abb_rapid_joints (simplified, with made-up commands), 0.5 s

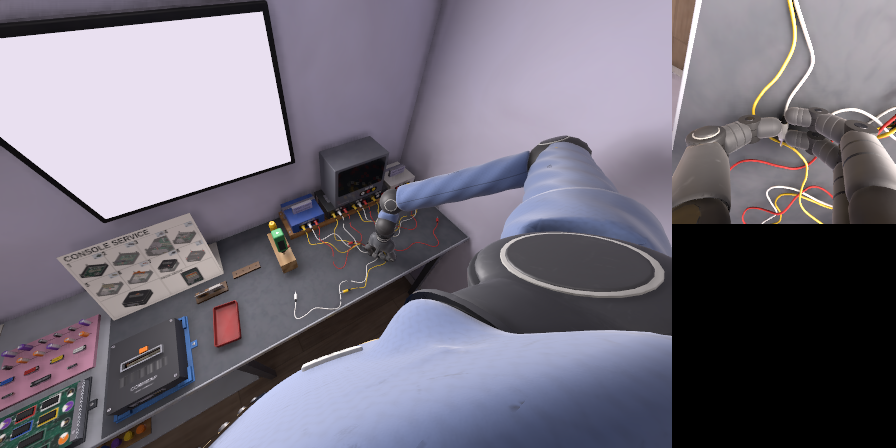R joints 56 69 -98 113 -58 -32 101, 491 -475 6, 4 -9 -99, 89 46 -1, 3, tips 0 -14 159, 15 10 161, -15 12 161. Torso joints 938. Base. Head -29 52. Camera 121 -46 927, 54 -29 -79, -48 -88 0
MoveAbsJ [56.0,68.8,-97.8,113.1,-58.1,-31.7,100.9], v10, fine, tool0;
g_MoveTo 3.1;
Set_thumb [0.0,-14.4,159.0];
Set_index [15.2,10.2,160.5];
Set_middle [-15.2,12.3,160.5];
Set_torso [937.8];
Set_base [0.0,0.0,0.0];
Set_head [-28.6,51.6];

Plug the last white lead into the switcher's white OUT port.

MoveAbsJ [56.2,69.0,-97.7,113.3,-58.2,-31.6,100.4], v10, fine, tool0;
g_MoveTo 0.5;
Set_thumb [0.0,-8.4,156.0];
Set_index [15.2,6.2,158.5];
Set_middle [-15.2,6.3,158.5];
Set_base [0.2,0.0,0.0];
Set_head [-28.7,51.6];
